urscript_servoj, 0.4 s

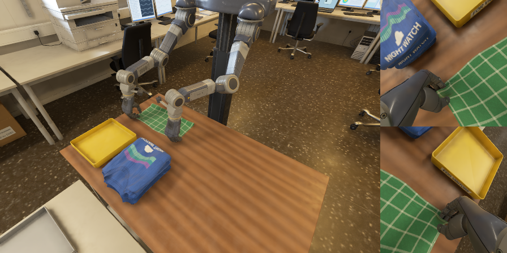R joints 0 57 -22 34 18 -85 10, 601 -138 824, -54 -1 -84, 84 2 -54, 11, tips 15 34 124, 21 60 126, 4 60 125, -13 59 121, -28 60 110. L joints 8 54 -36 43 27 -87 17, 582 148 825, -54 -1 -84, -84 -2 54, 8, tips 15 -36 124, 21 -58 125, 4 -59 125, -13 -58 121, -28 -59 109. Torso joints 608. Base. Camera 1076 634 1514, -57 -46 -68, -63 77 1
servoj([0.0062, 0.9952, -0.3810, 0.5878, 0.3062, -1.4749, 0.1755]) # right
rq_move(225) # right
set_thumb([0.015, 0.034, 0.124]) # right
set_index([0.021, 0.060, 0.126]) # right
set_middle([0.004, 0.060, 0.125]) # right
set_ring([-0.013, 0.059, 0.121]) # right
set_little([-0.028, 0.060, 0.110]) # right
servoj([0.1423, 0.9412, -0.6332, 0.7572, 0.4768, -1.5193, 0.3031]) # left
rq_move(234) # left
set_thumb([0.015, -0.036, 0.124]) # left
set_index([0.021, -0.058, 0.125]) # left
set_middle([0.004, -0.059, 0.125]) # left
set_ring([-0.013, -0.058, 0.121]) # left
set_little([-0.028, -0.059, 0.109]) # left
set_torso([0.608])
set_base([0.000, 0.000, 0.0000])

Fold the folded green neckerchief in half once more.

servoj([0.0163, 0.9724, -0.3831, 0.6430, 0.3023, -1.5058, 0.1836]) # right
rq_move(195) # right
set_thumb([0.015, 0.028, 0.124]) # right
set_index([0.021, 0.066, 0.125]) # right
set_middle([0.004, 0.066, 0.125]) # right
set_ring([-0.013, 0.066, 0.121]) # right
set_little([-0.028, 0.068, 0.110]) # right
servoj([0.1531, 0.9267, -0.6350, 0.7974, 0.4727, -1.5421, 0.3123]) # left
rq_move(196) # left
set_thumb([0.015, -0.028, 0.124]) # left
set_index([0.021, -0.066, 0.125]) # left
set_middle([0.004, -0.066, 0.125]) # left
set_ring([-0.013, -0.065, 0.122]) # left
set_little([-0.028, -0.068, 0.109]) # left
set_base([0.000, 0.000, -0.0002])
